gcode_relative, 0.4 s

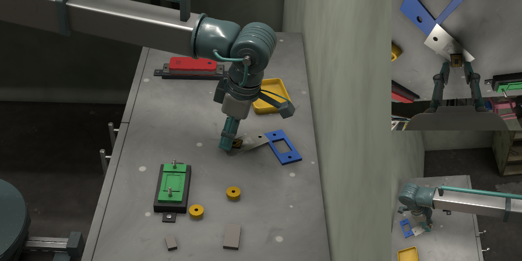R 815 -353 824, -17 12 -98, -38 -92 -4, 33. Base. Camera 697 -1208 1566, 4 76 -64, 100 -8 -3

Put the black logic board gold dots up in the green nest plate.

G91 G1 X0.0 Y0.0 Z0.0 A0.0 B0.0 C0.0 S19.8
